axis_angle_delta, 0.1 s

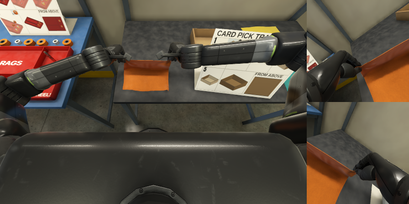R 489 -88 126, 22 10 -97, 97 3 23, 0, tips 15 53 121, 23 53 127, 4 50 127, -13 47 122, -27 49 109. L 494 159 111, 22 -10 -97, -97 3 -22, 0, tips 17 -48 123, 23 -55 127, 5 -50 126, -13 -47 122, -28 -49 110. Base. Head 0 66. Camera 60 1 573, 39 0 -92, 0 -100 0

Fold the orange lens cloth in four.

right position: -4.3 0.0 -2.2; rotation: 0.00 -1.00 0.00 7.0; gripper: 0.0; thumb: 0.6 2.9 -2.0; index: -0.5 -2.8 -1.5; middle: 0.1 -1.4 -0.9; ring: 0.0 0.0 0.0; little: 0.0 0.1 0.0
left position: -3.6 0.2 -1.8; rotation: 0.00 -1.00 0.00 7.0; thumb: 0.4 -3.7 -2.4; index: -0.5 2.9 -1.4; middle: 0.1 1.3 -0.8; little: 0.0 0.0 0.0
base: 0.0 0.0 0.0
